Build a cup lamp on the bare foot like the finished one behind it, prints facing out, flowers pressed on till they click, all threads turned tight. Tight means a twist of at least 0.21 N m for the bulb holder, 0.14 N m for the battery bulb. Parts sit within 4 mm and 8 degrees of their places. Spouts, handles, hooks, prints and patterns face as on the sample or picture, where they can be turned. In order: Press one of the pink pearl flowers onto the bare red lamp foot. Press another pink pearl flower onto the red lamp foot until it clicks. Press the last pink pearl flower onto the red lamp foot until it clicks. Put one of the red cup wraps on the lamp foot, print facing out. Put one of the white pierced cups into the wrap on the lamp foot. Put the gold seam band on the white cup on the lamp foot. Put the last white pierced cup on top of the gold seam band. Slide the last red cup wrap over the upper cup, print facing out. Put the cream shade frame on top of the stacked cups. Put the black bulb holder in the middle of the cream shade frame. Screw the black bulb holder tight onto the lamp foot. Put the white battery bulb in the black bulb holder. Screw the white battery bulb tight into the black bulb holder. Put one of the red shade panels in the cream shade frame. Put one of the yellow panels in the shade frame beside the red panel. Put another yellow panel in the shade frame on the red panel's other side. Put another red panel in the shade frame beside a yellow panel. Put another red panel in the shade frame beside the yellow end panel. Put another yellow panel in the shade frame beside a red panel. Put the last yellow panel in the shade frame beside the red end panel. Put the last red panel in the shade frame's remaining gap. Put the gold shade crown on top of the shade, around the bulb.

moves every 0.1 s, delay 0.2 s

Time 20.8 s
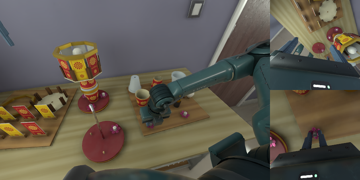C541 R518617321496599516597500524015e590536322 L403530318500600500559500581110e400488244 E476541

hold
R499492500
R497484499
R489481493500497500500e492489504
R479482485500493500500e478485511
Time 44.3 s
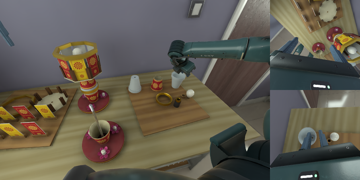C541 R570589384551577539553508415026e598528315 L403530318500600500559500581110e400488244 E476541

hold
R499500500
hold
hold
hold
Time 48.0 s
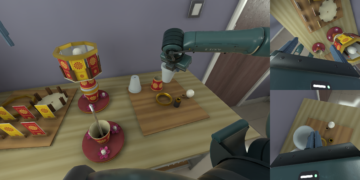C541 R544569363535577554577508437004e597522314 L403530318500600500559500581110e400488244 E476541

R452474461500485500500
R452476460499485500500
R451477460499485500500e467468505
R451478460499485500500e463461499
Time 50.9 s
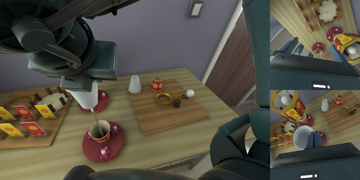C541 R477542305493577564600507503004e542487310 L403531318500600500559500581110e400489244 E476541

R500506500
R500505500
R500503500
hold
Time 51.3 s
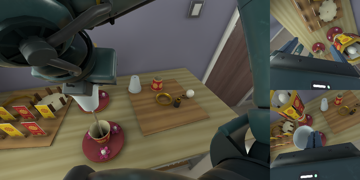C541 R477545305494577564600506503004e541487311 L403531318500600500559500581110e400489244 E476541

hold
hold
R500509499
R500519500
R500531500
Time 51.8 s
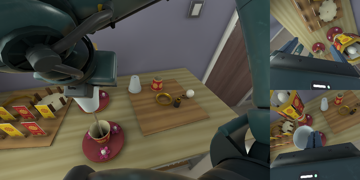C541 R477545305494577564600506503004e541488311 L403531318500600500559500581110e400489244 E476541

R500539500
R500544500
R500545500e480515506
R500546500
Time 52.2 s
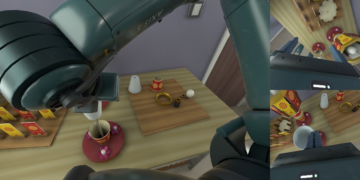C541 R477559304494577564600506503004e534493314 L403531318500600500559500581110e400489244 E476541

R500544500
R500544500
R500542500
R500534499
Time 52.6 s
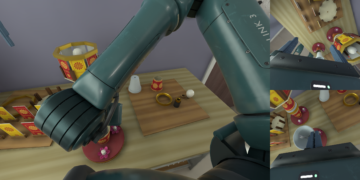C541 R477578305494577564600506502004e525501317 L403531318500600500559500581110e400489244 E476541

R500524500
R500516500
R500512500
R500510500
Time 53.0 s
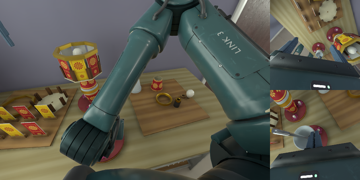C541 R477591304494577564600506502004e519508318 L403531318500600500559500581110e400489244 E476541

R500510500500500500512
R500506500
hold
R500500500
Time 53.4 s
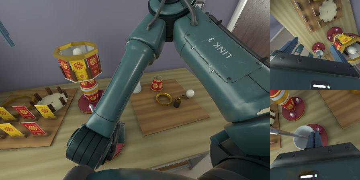C541 R477596304494577564600506502013e518510318 L403531318500600500559500581110e400489244 E476541

hold
hold
R500494494
R501487489
R504482489
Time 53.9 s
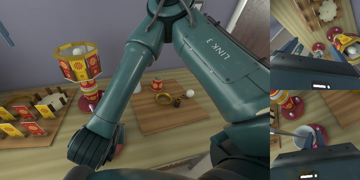C541 R477596304494577564600506502016e517510318 L403531318500600500559500581110e400489244 E476541

R509483494500502500540
R519490507500508499540
R529497522500515499540e524495508
R538504535500521499540e534498513
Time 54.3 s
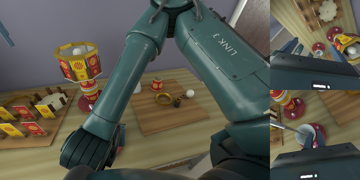C541 R480589301495577564600506500023e520506318 L403531318500600500559500581110e400489244 E476541

R544507542500524499540
R546510544500526499540
R547511545500527499540
R546512545499528499540
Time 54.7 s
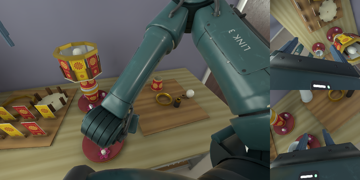C541 R496591316516577562595504470059e537507324 L403531318500600500559500581110e400489244 E476541

R546513544499528498538
R545514543499527498500
R543515543500527499500e535520505
R542516542500526499500e532525505
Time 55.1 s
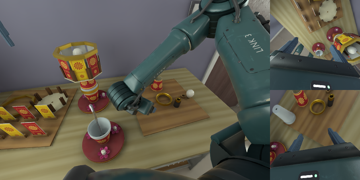C541 R515596335541577549576502435095e554512327 L403531318500600500559500581110e400489244 E476541

R541517541500526499500e527523503
R537518537500522499500e522527503
R531518532500518500500
R521516522500510500500
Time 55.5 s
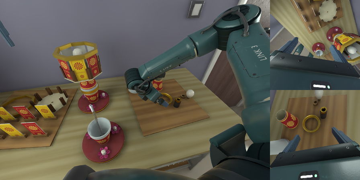C541 R532603352557577529546500411110e566523329 L403531318500600500559500581110e400488244 E476541

R512512514500504500500
R504507506
R501502502
hold
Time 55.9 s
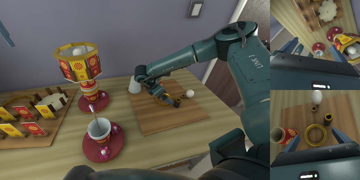C541 R540610361561577521534499406110e568528329 L403531318500600500559500581110e400489244 E476541

hold
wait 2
R499500500
hold
hold
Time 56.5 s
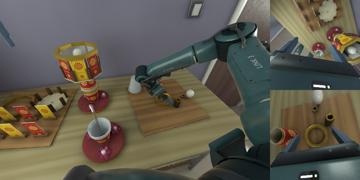C541 R540610361560577522534500406110e568528329 L403531318500600500559500581110e400489244 E476541

hold
R500508500500500500487e501509501
R500515500e501518502
R500518500e500517502
R500516500
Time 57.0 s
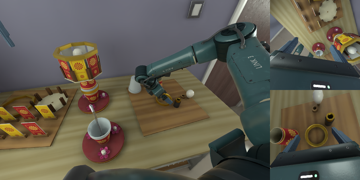C541 R540612361560577522534500406100e568531330 L402531318500600500559500581110e400489244 E476541

R500510499
R500504500
hold
R500500500500500500490
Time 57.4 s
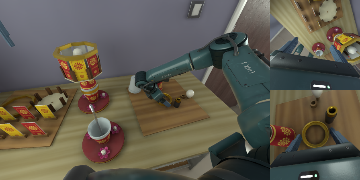C541 R540617361560577521534500406097e568534330 L403531318500600500559500581110e400489244 E476541

hold
hold
hold
hold
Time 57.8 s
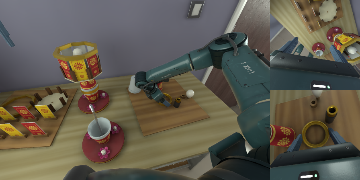C541 R540617361560577522534500406089e568534330 L403531318500600500559500581110e400489244 E476541

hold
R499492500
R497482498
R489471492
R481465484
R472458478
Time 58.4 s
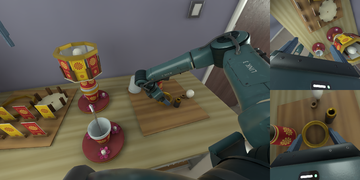C541 R539612360560577522534500406089e568531330 L403531318500600500559500581110e400489244 E476541

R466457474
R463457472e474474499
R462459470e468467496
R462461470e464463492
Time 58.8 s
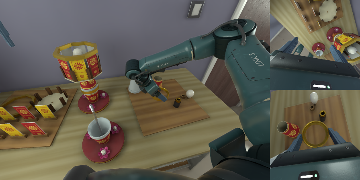C541 R527595350560577522534500406089e561522329 L403531318500600500559500581110e400489244 E476541

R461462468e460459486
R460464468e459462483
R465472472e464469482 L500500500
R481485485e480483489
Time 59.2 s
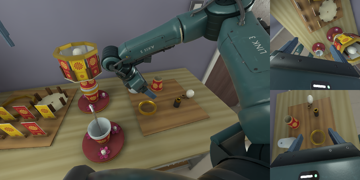C541 R511578337561577522534500406087e545506324 L402531318500600500559501581110e400488244 E476541

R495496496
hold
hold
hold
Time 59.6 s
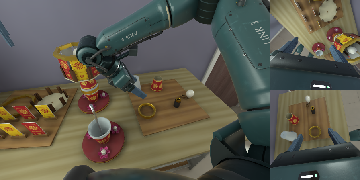C541 R504573332561577521534500406087e540501321 L403531318500600500559500581110e400489244 E476541

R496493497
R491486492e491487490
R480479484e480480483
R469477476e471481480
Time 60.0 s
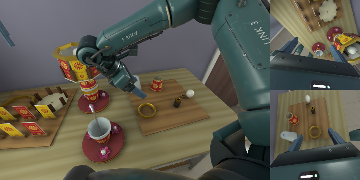C541 R503571331561577521534499406087e539499320 L403531318500600500559500581110e400489244 E476541

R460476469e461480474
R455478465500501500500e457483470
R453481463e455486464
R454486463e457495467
